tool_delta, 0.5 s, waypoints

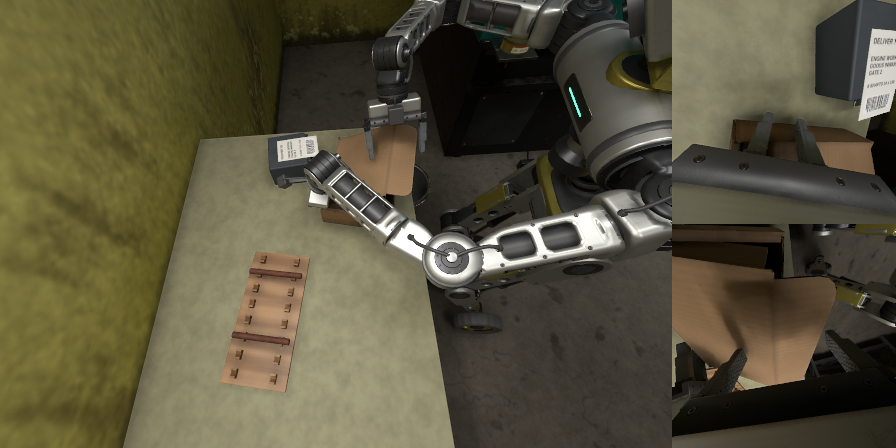R 105 577 509, 11 90 -42, 99 -10 5, 110. L -90 668 457, -15 92 37, 18 -34 92, 30. Base. Camera 723, -6 88 47, 100 7 0

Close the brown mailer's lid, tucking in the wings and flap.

R506495509515504493489 L498500501500500500500 B500500500
